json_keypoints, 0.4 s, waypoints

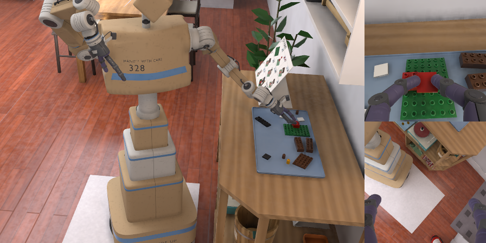R 370 -193 1287, 2 40 -92, 91 36 18, 126, tips 0 -74 146, 0 74 147. L 254 720 849, 29 75 -60, 93 -36 0, 15, tips 0 17 145, 0 -15 145. Base. Camera 1832 -320 2058, -79 22 -57, 25 97 2
{"right": {"points": [367.0, -241.2, 1396.6, 303.0, -219.7, 1273.4, 436.7, -167.0, 1299.8], "thumb": [0.0, -74.4, 146.1], "index": [0.0, 73.6, 146.7]}, "left": {"points": [220.0, 630.7, 920.7, 270.7, 714.1, 848.8, 238.1, 726.6, 848.7], "thumb": [0.0, 16.8, 145.1], "index": [0.0, -14.8, 145.2]}, "base": [0.0, 0.0, 0.000]}

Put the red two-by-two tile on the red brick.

{"right": {"points": [366.9, -241.4, 1396.7, 302.9, -219.8, 1273.5, 436.6, -167.1, 1300.0]}, "left": {"points": [197.8, 658.1, 911.1, 239.1, 745.5, 839.2, 219.9, 752.2, 839.2], "thumb": [0.0, 11.8, 142.9], "index": [0.0, -7.8, 142.2]}, "base": [-0.1, 0.0, 0.000]}
